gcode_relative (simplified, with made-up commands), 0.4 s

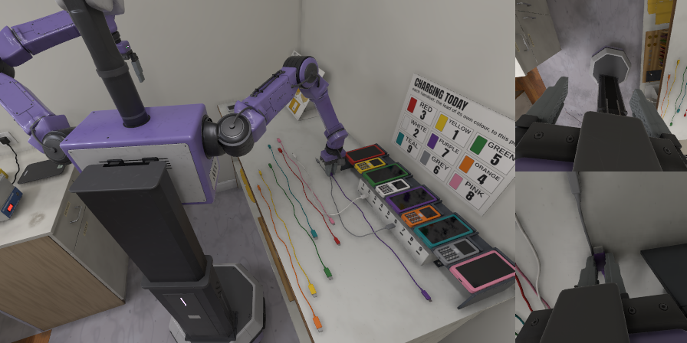R 339 -600 16, 0 0 -100, 33 -94 0, 15. L 388 173 488, 0 0 -100, 0 -100 0, 94. Base. Camera -519 -354 828, 73 7 -67, 2 -100 -9

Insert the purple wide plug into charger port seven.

T1 G91 G1 X-9.4 Y12.1 Z57.9 A-0.1 B-0.1 C-7.0 S0.0
